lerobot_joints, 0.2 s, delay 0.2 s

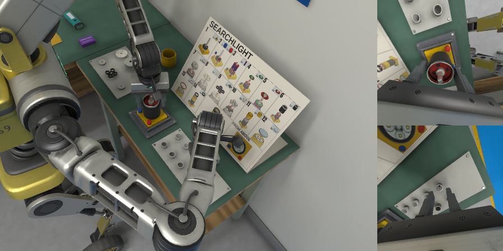R joints 94 69 -105 118 -95 79 -115, 373 -294 48, 0 0 -100, -28 -96 0, 30. L joints 113 2 -114 106 -73 63 161, 327 -43 83, 0 0 -100, -92 40 0, 67. Torso joints 358. Base. Camera 89 -610 860, 32 46 -83, 87 -49 6
{"right_j1.pos": 93.6, "right_j2.pos": 69.5, "right_j3.pos": -105.3, "right_j4.pos": 118.3, "right_j5.pos": -94.7, "right_j6.pos": 78.7, "right_j7.pos": -114.7, "right_grip.pos": 27, "left_j1.pos": 112.7, "left_j2.pos": 2.5, "left_j3.pos": -114.3, "left_j4.pos": 106.4, "left_j5.pos": -72.7, "left_j6.pos": 62.7, "left_j7.pos": 161.2, "left_grip.pos": 61, "t1.pos": 357.8, "forward.pos": 0.0, "left.pos": 0.0, "turn_left.pos": 0.0}

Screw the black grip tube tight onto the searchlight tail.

{"right_j1.pos": 93.6, "right_j2.pos": 69.4, "right_j3.pos": -105.3, "right_j4.pos": 118.3, "right_j5.pos": -94.7, "right_j6.pos": 78.7, "right_j7.pos": -114.8, "right_grip.pos": 27, "left_j1.pos": 112.1, "left_j2.pos": 2.7, "left_j3.pos": -113.9, "left_j4.pos": 106.0, "left_j5.pos": -72.7, "left_j6.pos": 63.3, "left_j7.pos": 157.8, "left_grip.pos": 49, "t1.pos": 357.8, "forward.pos": 0.0, "left.pos": 0.0, "turn_left.pos": 0.0}
